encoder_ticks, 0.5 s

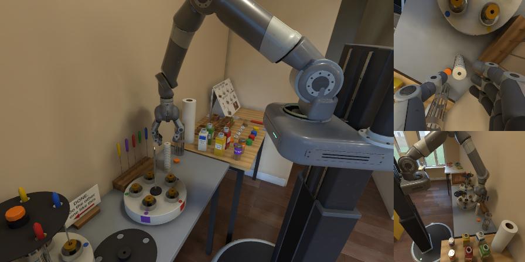R joints 9 52 -25 101 24 41 -75, 542 -257 192, 0 0 -100, 98 18 0, 48, tips 0 -37 176, 30 34 178, 0 34 178, -30 34 178. Torso joints 934. Base. Camera 369 643 677, 3 -90 -44, -100 -6 5
2150,2635,1769,3200,2323,2512,1191,48,0,-37,176,30,34,178,0,34,178,-30,34,178,934,0,0,2048

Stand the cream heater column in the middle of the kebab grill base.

2172,2675,1799,3189,2354,2465,1188,48,0,-37,176,30,34,178,0,34,179,-30,35,178,934,0,0,2048
